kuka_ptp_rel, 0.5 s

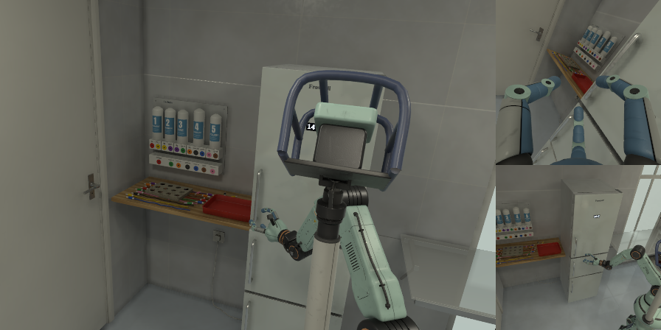R joints -11 37 109 160 61 -82, 684 207 241, 88 47 0, 47 -88 2, 63, tips 0 -39 147, 34 19 147, -34 20 147. Torso joints 317. Base. Camera -666 479 925, 94 -14 -31, -13 -99 7

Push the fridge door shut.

PTP_REL {A1 -0.22, A2 0.02, A3 0.27, A4 0.57, A5 0.59, A6 -0.12}
GRIP(62.8)
